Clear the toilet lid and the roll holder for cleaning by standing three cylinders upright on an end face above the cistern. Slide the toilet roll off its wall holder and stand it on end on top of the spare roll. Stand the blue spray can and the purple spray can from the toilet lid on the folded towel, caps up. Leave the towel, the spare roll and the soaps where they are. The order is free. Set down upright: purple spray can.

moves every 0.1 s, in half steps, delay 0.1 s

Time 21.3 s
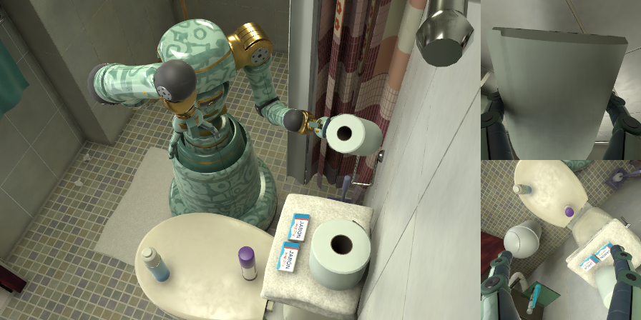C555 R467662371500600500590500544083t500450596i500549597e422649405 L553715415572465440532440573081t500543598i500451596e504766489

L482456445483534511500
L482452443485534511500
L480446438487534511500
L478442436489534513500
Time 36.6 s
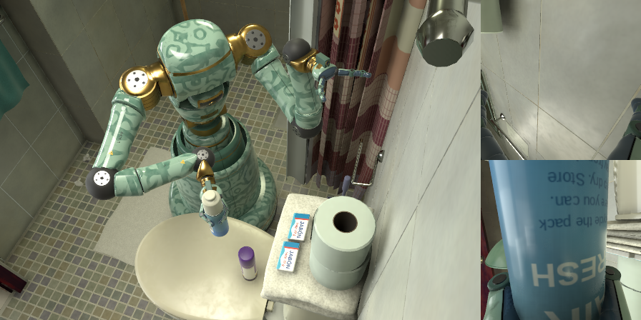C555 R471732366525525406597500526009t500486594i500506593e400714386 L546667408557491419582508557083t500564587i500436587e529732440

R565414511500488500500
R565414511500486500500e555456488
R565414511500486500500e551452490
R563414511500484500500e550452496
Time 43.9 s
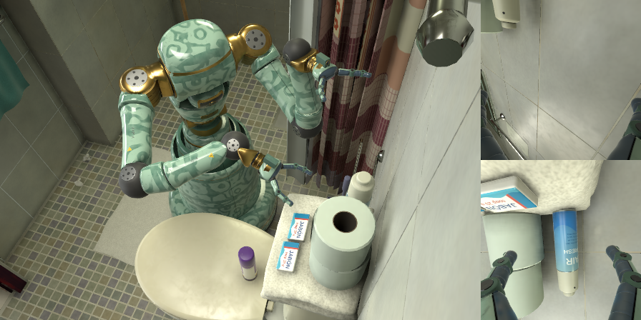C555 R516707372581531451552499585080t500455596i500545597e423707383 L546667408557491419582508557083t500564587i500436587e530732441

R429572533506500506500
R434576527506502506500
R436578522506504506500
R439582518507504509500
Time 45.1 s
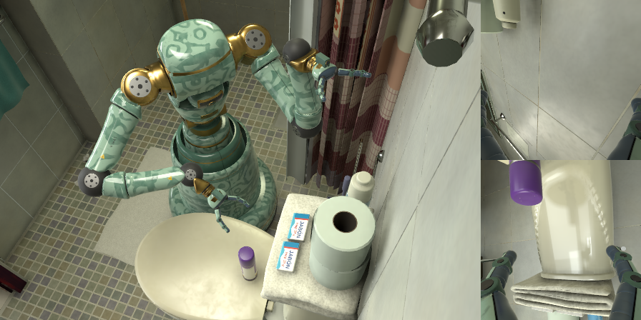C555 R477761381568552449562497579080t500455596i500545597e387727397 L546667408557491419582508557083t500564587i500436587e529732441

R465592491507508513500
R477590484505508510500
R489582481505506508500
R497562482504504506500
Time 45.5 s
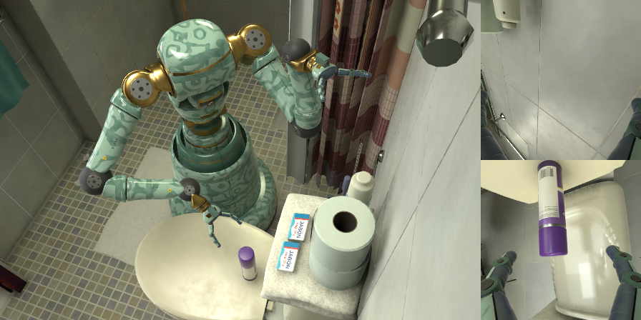C555 R470781379560560448566499575080t500455596i500545597e385732401 L546667408557491419582508557083t500564587i500436587e530732440

R503538488502502504500
R502518494
hold
hold
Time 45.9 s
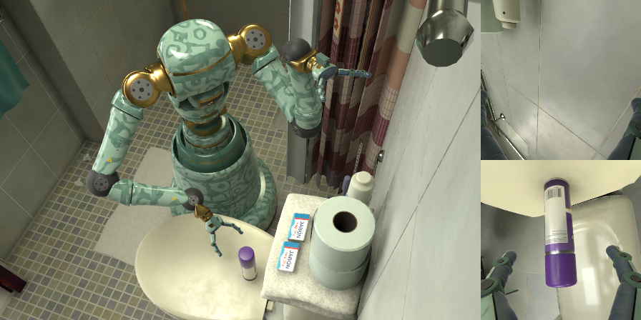C555 R470789376558563448567500574080t500455596i500545597e388736402 L546667408557491419582508557083t500564587i500436587e529732440

hold
hold
hold
R504498498
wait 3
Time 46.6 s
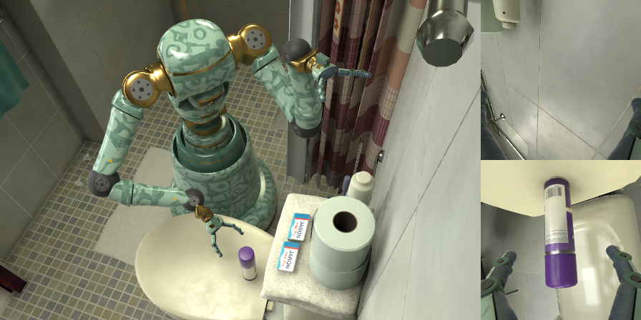C555 R471789376558563448567500574080t500455596i500545597e389736401 L546667408557491419582508557083t500564587i500436587e530732440

R506500496
R515502487t500503501i500498501
R526508478t500502500i500498500
R532514470t500505500i500495500
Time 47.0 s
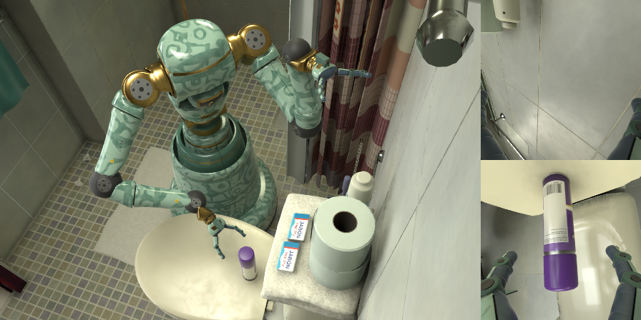C555 R473790374558563448567500574078t500456597i500545597e390737401 L546667408557491419582508557083t500564587i500436587e530732440

R536518467
R534520468t500505501i500492502e549508485
R530518474t500501500i500496500
R524512480t500502500
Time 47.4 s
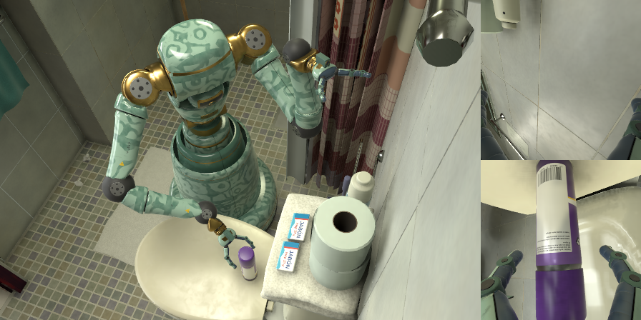C555 R481794367558562448567500574067t500461597i500538598e399739398 L546667408557491419582508557083t500564587i500436587e530732440

R515508487t500502499
R507504492t500506500i500491500
R502502498t500501500i500500499
Ri500502500
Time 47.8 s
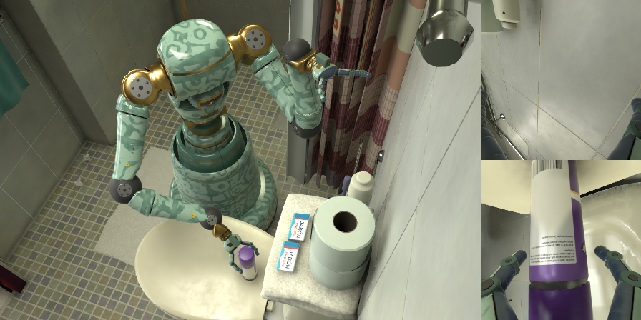C555 R483796364558563448567500574058t500465597i500533597e403740398 L546667408557491419582508557083t500564587i500436587e530732440

hold
Rt500503500i500495500
Rt500505500i500496500
Ri500496500
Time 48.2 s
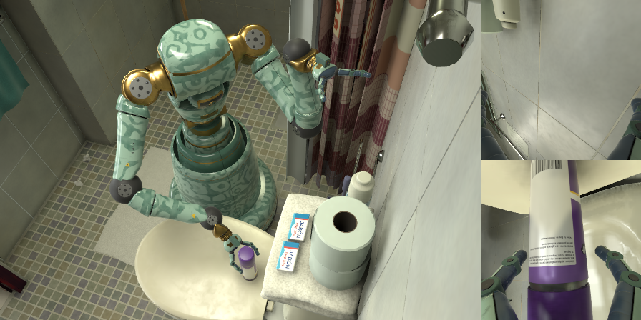C555 R484796364558563448567500574058t500465597i500534597e404740398 L546667408557491419582508557083t500564587i500436587e530732440

Rt500503500i500495500
hold
Ri500496500
Rt500502500i500495500
Rt500503500i500495500
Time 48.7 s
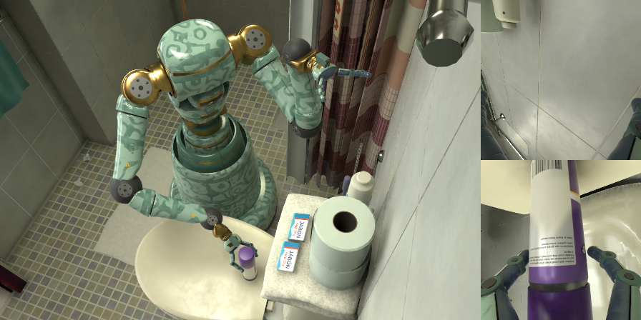C555 R484796364558563448567500574049t500469597i500528597e404740398 L546667408557491419582508557083t500564587i500436587e530732440

Rt500503500i500495500
Rt500499500i500495500
Rt500505500i500492499
Rt500515498i500479494
Rt500525494i500468486
Rt500525493i500467484
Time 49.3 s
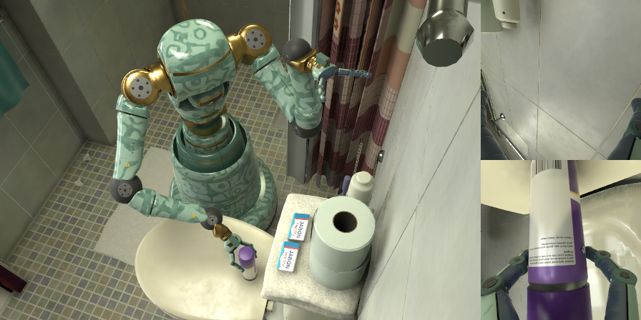C555 R484796364558563448567500574042t500470597i500524597e404740398 L546667408557491419582508557083t500564587i500436587e530732440

Rt500527492i500465483
Rt500526492
hold
hold
R500488502
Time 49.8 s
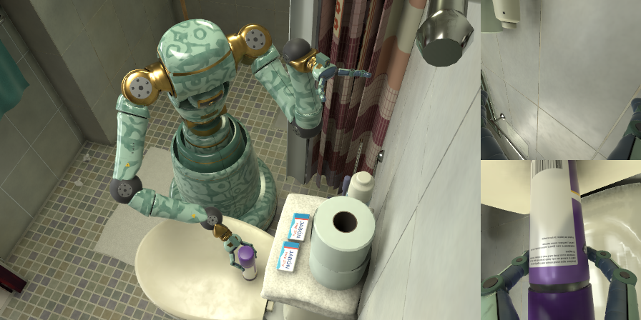C555 R484796364558563448567500574040t500473596i500523597e404740398 L546667408557491419582508557083t500564587i500436587e530732440

R500474500
R502454498
R504434496
R506416496
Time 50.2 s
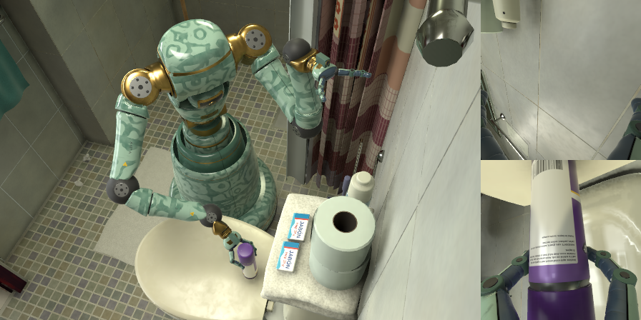C555 R484789364558563448567500574040t500473596i500523597e403737396 L546667408557491419582508557083t500564587i500436587e530732440

R508404495
R510396495
R510392495500498500500
R510390497e500440476
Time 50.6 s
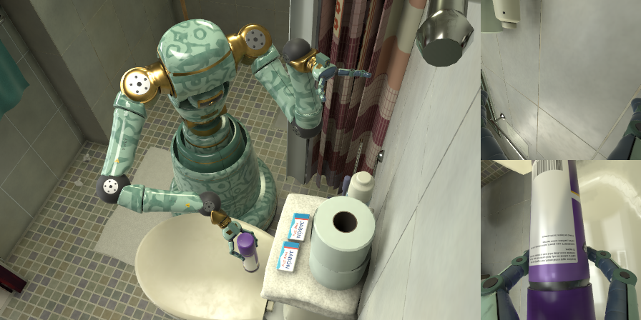C555 R486769362558563448567500574040t500473596i500523597e400728391 L546667408557491419582508557083t500564587i500436587e530732440

R510390497500498500500e502440478
R508390499500498500500e503442482
R508390499500498500500
R508390501500496500500
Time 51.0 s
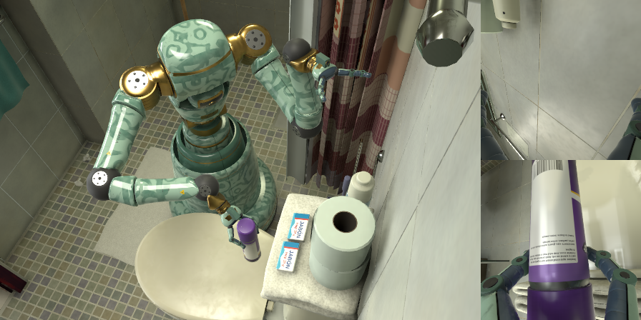C555 R488746361559563449566500575040t500473596i500523597e400715387 L546667408557491419582508557083t500564587i500436587e530732440

R508390503
R506390504500498500500
R508390505500496500500
R510390505498496500500
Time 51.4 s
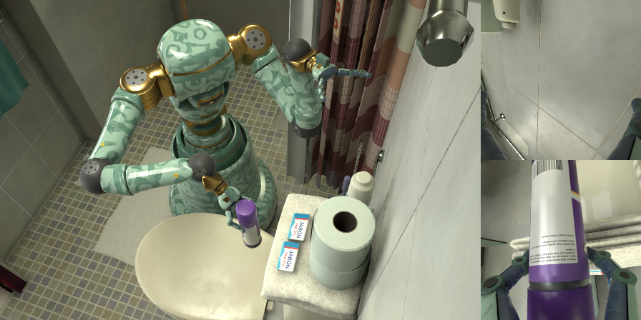C555 R490723361560563450564499577040t500473596i500523597e401704385 L546667408557491419582508557083t500564587i500436587e529732441

R512392507498496500500e524446496
R520394507500494500500e528442498
R532398506500494500500
R548406505500492500500
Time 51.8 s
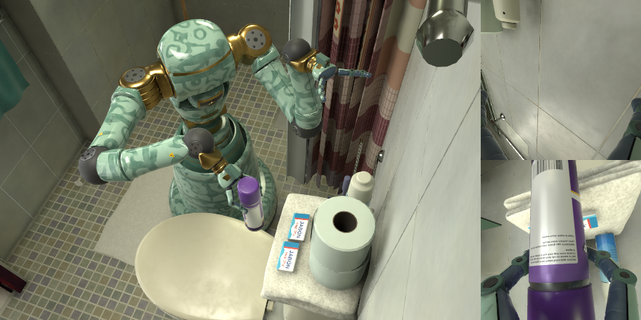C555 R493700362562563452561500579040t500473596i500523597e405692384 L546667408557491419582508557083t500564587i500436587e530732441

R562420504500492500500
R578434502500492500500
R590450500500492500500
R598470501500492500500
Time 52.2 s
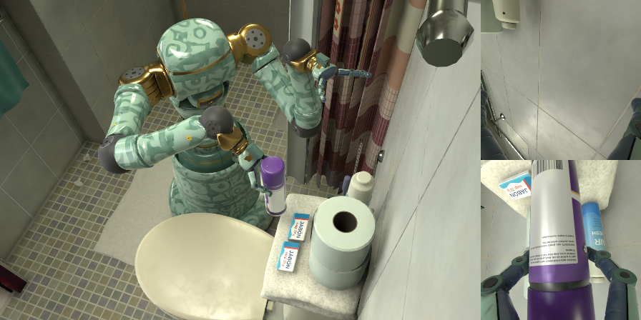C555 R508684363564563456556500583040t500473596i500523597e420682384 L546667408557491419582508557083t500564587i500436587e529732441

R600488499500492500500
R590512496498494498500
R577528493498496498500
R551536492
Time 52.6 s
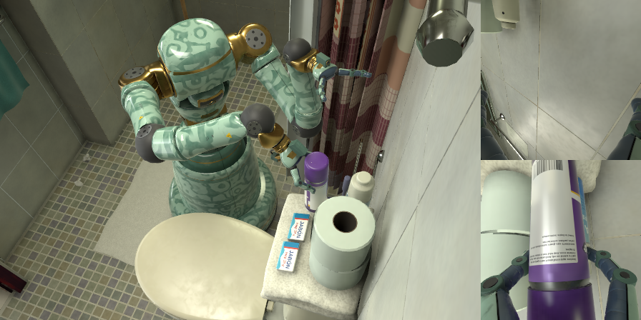C555 R529684362567563460552500585040t500473596i500523597e440680389 L546667408557491419582508557083t500564587i500436587e529732441

R528538494
R510530497
R502518500
hold
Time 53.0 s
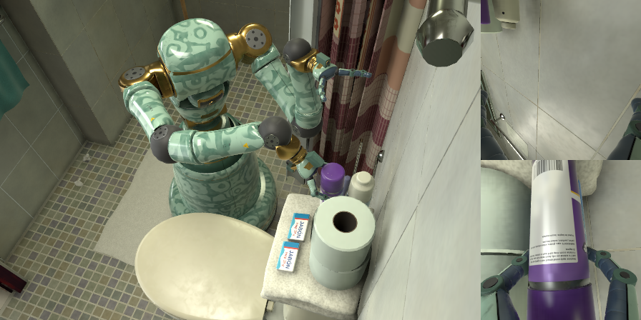C555 R535691361567562460551500586040t500473596i500523597e447684391 L546667408557491419582508557083t500564587i500436587e529732441

R498500502
hold
hold
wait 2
R496498502
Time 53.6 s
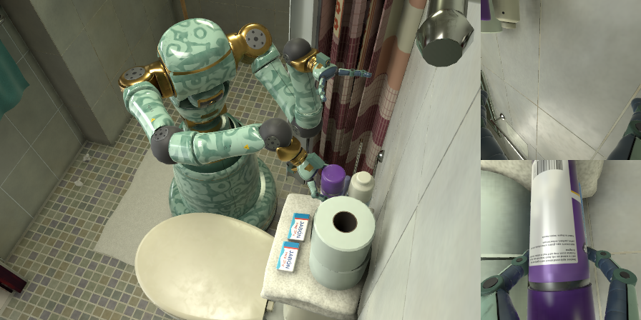C555 R535692361567562460551500586040t500473596i500523597e447685391 L546667408557491419582508557083t500564587i500436587e529732441

R494498502
hold
hold
hold
R498498504500500502500
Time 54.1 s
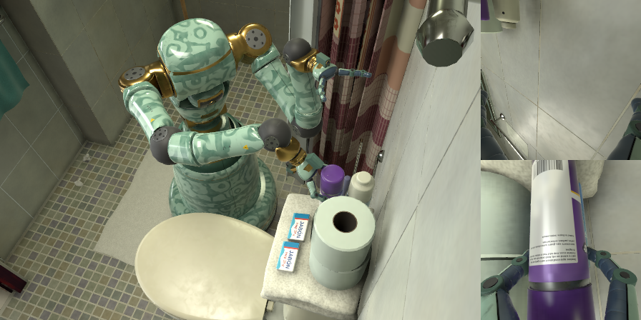C555 R535692360567562460551500586040t500473596i500523597e447685391 L546667408557491419582508557083t500564587i500436587e529732441

R498502504502500506500
R496506502
R496508502502500502500
R498510502
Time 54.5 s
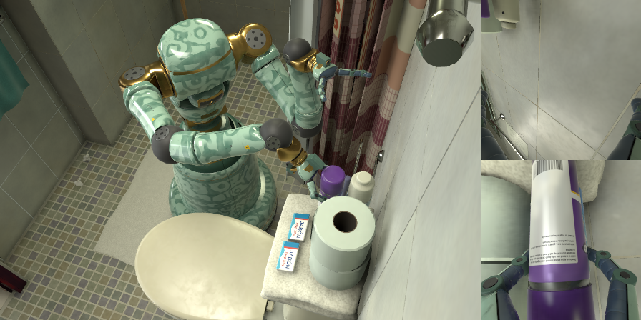C555 R535693361565565460552501586040t500473596i500523597e448685391 L546667408557491419582508557083t500564587i500436587e529732441

R498508502
R498510502
R498498502
hold
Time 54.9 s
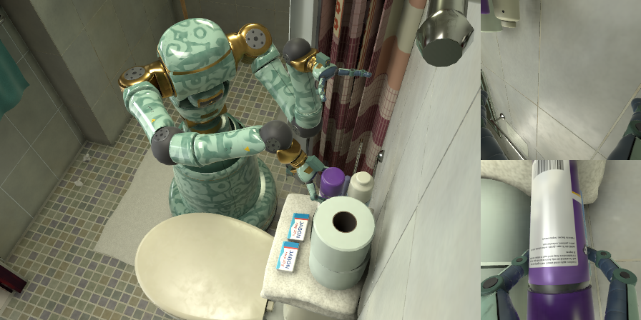C555 R535695361565565461551500586040t500473596i500523597e447685391 L546667408557491419582508557083t500564587i500436587e529732441

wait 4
Rt500519495i500472489
Rt500507499i500489498
Rt500499500i500501500
Rt500497500i500503500
Rt500495500i500505500
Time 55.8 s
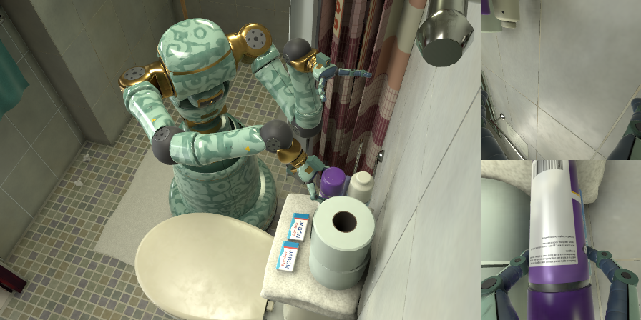C555 R535694361565565461552500586044t500471596i500525597e448685391 L546667408557491419582508557083t500564587i500436587e529732441

Rt500490500i500512500
Rt500493500i500510500
Rt500498500
Ri500502500
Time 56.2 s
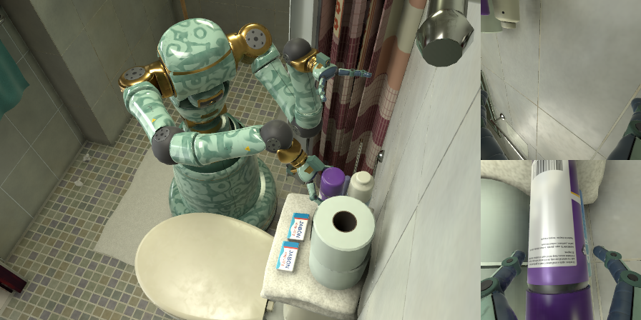C555 R535694361565565461552500586062t500462596i500535597e448685391 L546667408557491419582508557083t500564587i500436587e529732441

hold
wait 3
R489496507
R479494513
R467490520
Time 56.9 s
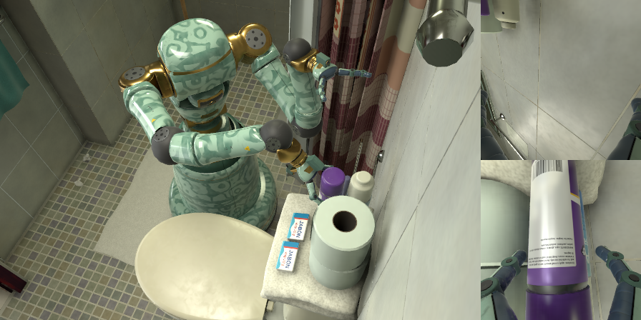C555 R534694361565565461551500586061t500464596i500536597e447685391 L546667408557491419582508557083t500564587i500436587e529732441

R454486527t500498500i500502500
R441480534
R435476539t500494500i500506500
R435474539t500494500i500506500
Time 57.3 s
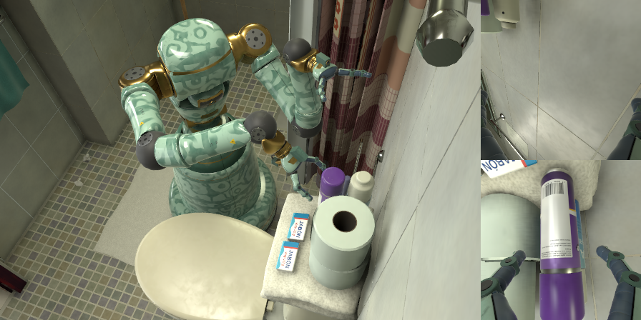C555 R525691366565565461552500586064t500463596i500537597e438685387 L546667408557491419582508557083t500564587i500436587e529732441

R439474538
R454478529t500496500i500504499
R469484520
R485490511i500502500
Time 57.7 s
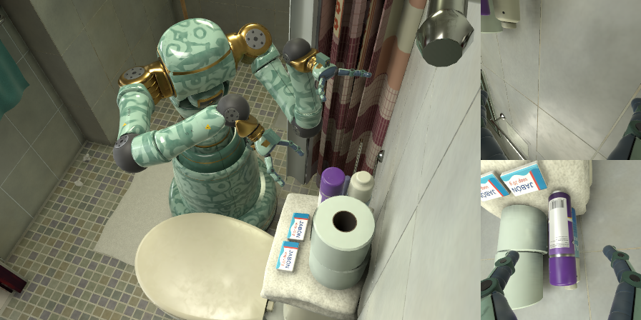C555 R513687373565565461552500586076t500456596i500543597e427683385 L546667408557491419582508557083t500564587i500436587e529732441

hold
hold
hold
hold
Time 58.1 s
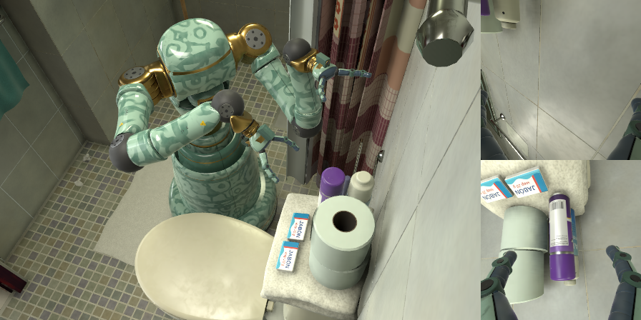C555 R511685374565565461552500586080t500455596i500545597e426682385 L546667408557491419582508557083t500564587i500436587e529732441

hold
hold
R500500502
hold
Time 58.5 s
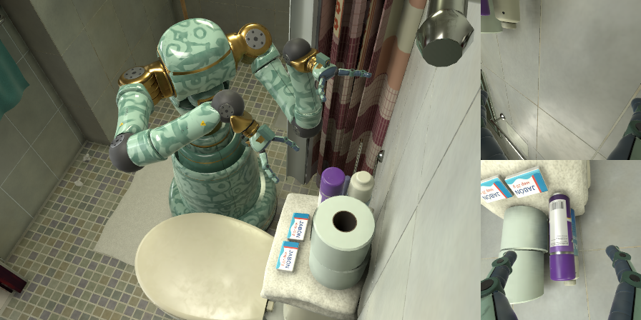C555 R511685374565565461552500586080t500455596i500545597e426682385 L546667408557491419582508557083t500564587i500436587e529732441

hold
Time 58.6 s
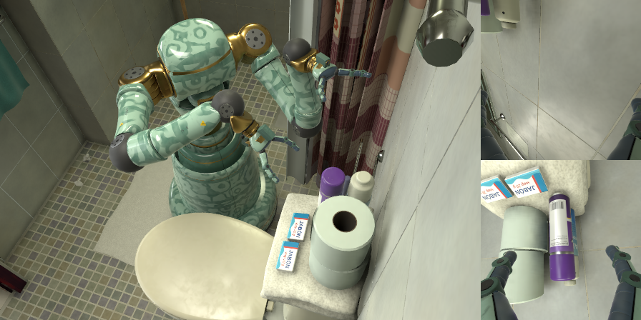C555 R511686374565565461552500586080t500455596i500545597e426682385 L546667408557491419582508557083t500564587i500436587e529732441

hold
hold
hold
hold
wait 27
done
